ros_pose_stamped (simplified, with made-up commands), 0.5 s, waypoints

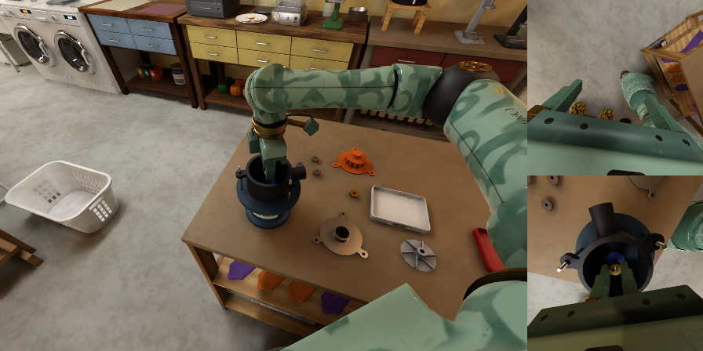R 466 -190 167, -1 0 -100, -98 20 1, 19. L 404 402 358, 0 0 -100, 0 -100 0, 110. Base. Head -23 48. Camera 121 -31 574, 61 -26 -74, -39 -92 0
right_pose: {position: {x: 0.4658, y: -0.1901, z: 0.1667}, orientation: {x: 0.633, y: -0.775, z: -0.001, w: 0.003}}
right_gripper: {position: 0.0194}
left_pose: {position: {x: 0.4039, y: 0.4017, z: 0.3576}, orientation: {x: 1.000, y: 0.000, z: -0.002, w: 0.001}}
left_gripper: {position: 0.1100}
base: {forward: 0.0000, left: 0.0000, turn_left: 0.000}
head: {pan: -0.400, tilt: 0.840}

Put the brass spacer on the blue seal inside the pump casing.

right_pose: {position: {x: 0.4661, y: -0.1904, z: 0.1508}, orientation: {x: 0.632, y: -0.775, z: -0.001, w: 0.003}}
right_gripper: {position: 0.0004}
left_pose: {position: {x: 0.4037, y: 0.4021, z: 0.3578}, orientation: {x: 1.000, y: 0.000, z: 0.000, w: 0.000}}
base: {forward: 0.0000, left: -0.0001, turn_left: 0.000}
